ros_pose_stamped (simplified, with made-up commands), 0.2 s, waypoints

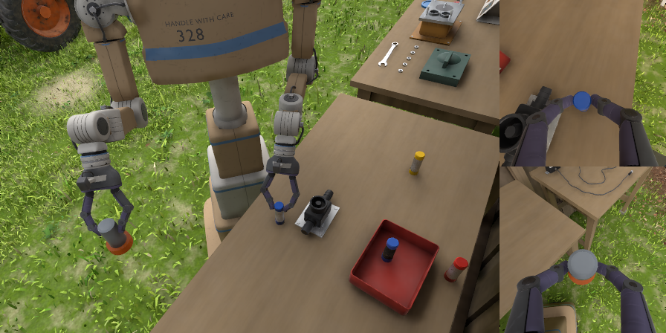R 491 -339 1084, 62 -7 -78, -12 -99 0, 33, tips 0 -26 145, 0 24 146. L 425 76 930, 56 -28 -78, -44 -90 0, 22, tips 0 19 146, 0 -20 146. Base. Camera 963 -24 1711, -67 4 -74, 18 98 -11
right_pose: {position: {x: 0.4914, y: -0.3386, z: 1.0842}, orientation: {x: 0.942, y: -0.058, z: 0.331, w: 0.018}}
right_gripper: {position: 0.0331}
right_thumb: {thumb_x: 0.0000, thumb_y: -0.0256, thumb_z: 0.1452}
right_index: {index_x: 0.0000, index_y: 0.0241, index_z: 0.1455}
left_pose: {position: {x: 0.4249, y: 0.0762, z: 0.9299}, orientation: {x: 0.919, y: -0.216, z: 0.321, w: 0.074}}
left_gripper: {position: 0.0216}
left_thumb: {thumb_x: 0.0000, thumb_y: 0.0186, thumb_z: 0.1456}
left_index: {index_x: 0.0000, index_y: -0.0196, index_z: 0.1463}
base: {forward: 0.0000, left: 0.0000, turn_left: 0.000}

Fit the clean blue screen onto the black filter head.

right_pose: {position: {x: 0.4915, y: -0.3379, z: 1.0845}, orientation: {x: 0.942, y: -0.055, z: 0.330, w: 0.021}}
right_gripper: {position: 0.0185}
right_thumb: {thumb_x: 0.0000, thumb_y: 0.0009, thumb_z: 0.1344}
right_index: {index_x: 0.0000, index_y: -0.0130, index_z: 0.1275}
left_pose: {position: {x: 0.4249, y: 0.0762, z: 0.9299}, orientation: {x: 0.918, y: -0.218, z: 0.322, w: 0.075}}
left_gripper: {position: 0.0066}
left_thumb: {thumb_x: 0.0000, thumb_y: 0.0040, thumb_z: 0.1399}
left_index: {index_x: 0.0000, index_y: 0.0025, index_z: 0.1370}
base: {forward: 0.0000, left: -0.0001, turn_left: -0.001}
